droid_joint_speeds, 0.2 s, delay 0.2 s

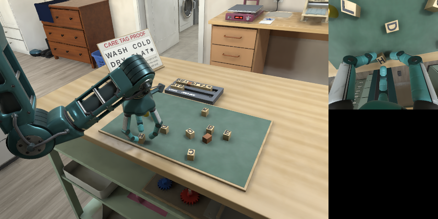R joints 38 -4 121 42 -107 112, 336 -109 42, 0 0 -100, -68 -73 0, 37, tips 0 -27 152, 24 14 152, -23 13 152. Torso joints 753. Base. Camera -90 -481 494, 69 46 -55, 52 -85 -6

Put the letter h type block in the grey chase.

[0.00, -0.01, -0.02, -0.01, 0.02, -0.02, 0.83, 0.000, 0.026, 0.000, -0.017, -0.011, 0.000, 0.014, -0.010, 0.000, 0.000, 0.000, 0.000, 0.00]
